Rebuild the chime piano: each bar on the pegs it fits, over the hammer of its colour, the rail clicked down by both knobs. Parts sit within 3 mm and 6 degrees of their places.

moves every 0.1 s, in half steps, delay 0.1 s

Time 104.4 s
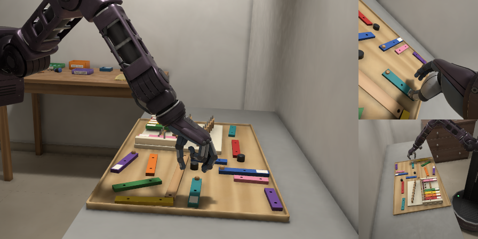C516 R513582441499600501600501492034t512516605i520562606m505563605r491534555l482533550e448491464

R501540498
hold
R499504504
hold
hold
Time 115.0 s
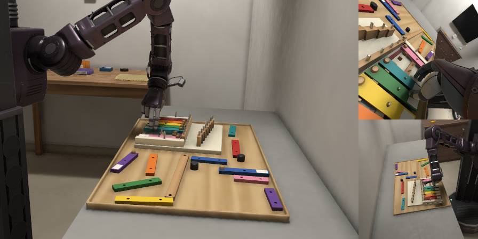C516 R484588544493600501488500401029t512517605i520560606m506559605r491533550l482535543e481489532

R497454500r500501503l500499503
R500440497r500501503l500500502
R505444494r500500502l500500501
R522466479l500500501
R547484456l500500501e497492462
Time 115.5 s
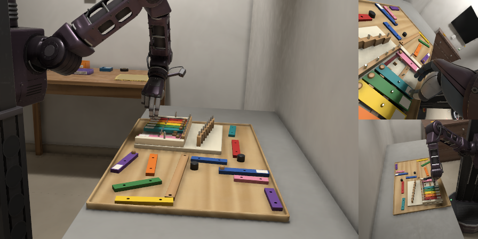C516 R484579544493600501488500401029t513518605i520560606m506560605r491534554l482533547e477484527

R569496432500498497500l500500501
R585498417l501500501
R590500411498498496500l501500501e503504464
R593500408498498496500e503504480
R596498407499498494500l500500501e507510478
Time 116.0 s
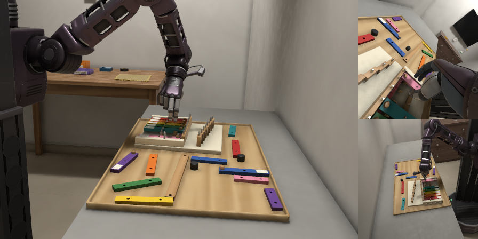C516 R500576529493600502489501401029t513518605i520560606m506560605r491533555l482533549e478483516

R594498409499498494500
R596500407
R594500406498498496500e522534484
R596500407497498495500e526540490
R594498409497496495500e529550482
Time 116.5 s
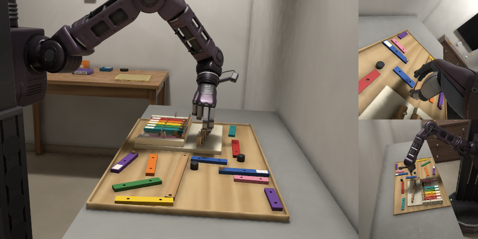C516 R526576504496600502490501401029t513518605i520561606m506560605r491533555l482533550e481489509

R594502409499496494500
R594508409499498494500
R583528420
R561556441498498496500
R537570466
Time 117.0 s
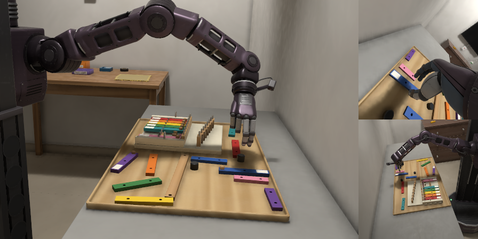C516 R549579481498600501492501400029t513518605i520561606m506560605r491533555l482533550e489506503

R515562484
R501540496
R497518500
hold
hold
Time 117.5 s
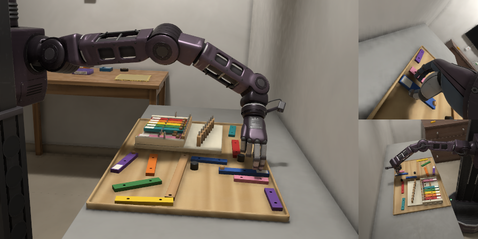C516 R554591476499600500493500400029t513518605i520561606m506560605r491533555l482533550e492520501

hold
R497508500498500499500
R496518502
R496524502
R497520500
R497512500
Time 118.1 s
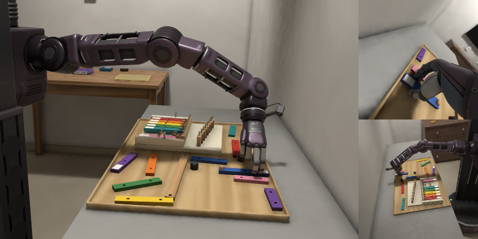C516 R554594477500600500493500400029t513518605i520561606m506560605r491533555l482533550e493522501

R497504500
hold
hold
Rt500506500i500494500m500495500
hold
Ri500494500
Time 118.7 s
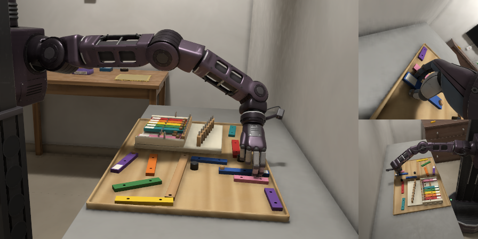C516 R554596477500600500493500400026t512519605i520558606m506558605r491533555l482533550e493524501

Rt500506499i500494499m500495500
Rt500502499i500494499m500495500
Ri500499500m500499500
Rt501508498i499498499m500499499
Rt501513497i499497499m499498498r500500498l501500498
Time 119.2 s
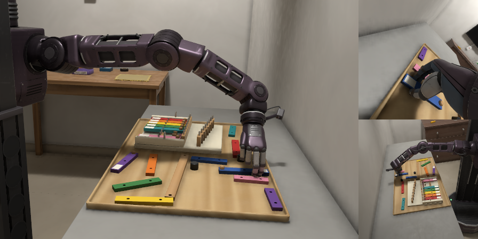C516 R554596476500600500493500400021t512520605i520553606m506554605r491533555l482533550e493524501

R496484502t501514497i499495498m499496498
R495456503r500500497
R490426510t501511497i499494498l500500498
R478406518m500495498r500500498
R466410527501502498500r500500498l500500498
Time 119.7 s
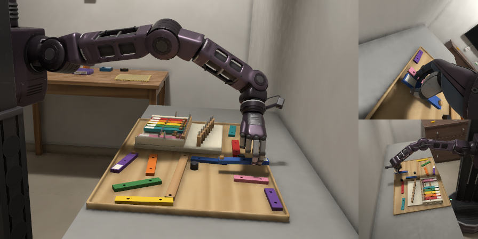C516 R554589477500600500493500400019t512523604i520554605m505554605r491533553l482533547e492517502

R460432532
R457460532498504499500r500500498l501501498
R458484534498506499500
R460496535500508500500r500501498l500501498
R459500536500508500500
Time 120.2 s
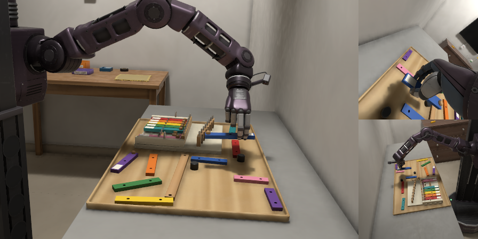C516 R544574485502600499489500401019t512523604i519554605m505554605r492533550l482534544e486498505

R459498536500510500500
R459498536501514498500
R458498534501518498500r500501499l500501499
R457500535500520497500
R459500536498522499500
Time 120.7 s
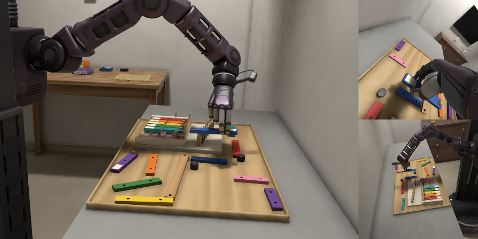C516 R535574493503600499480500402019t512523604i519554605m505554605r492534548l482535543e483491508

R460498535500524500500e496490525
R460498535500528500500r500501499e496490535
R459500536500532500500e496492538
R459500536500534500500
R460500535501538498500
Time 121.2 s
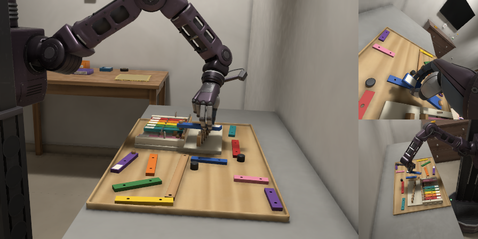C516 R524575503504600498455500411019t512523604i519554605m505554605r492536547l482535543e481488515

R458498534500542497500
R458498534498546499500
R458498534500550500500
R460500535500554500500
R459500536500558500500
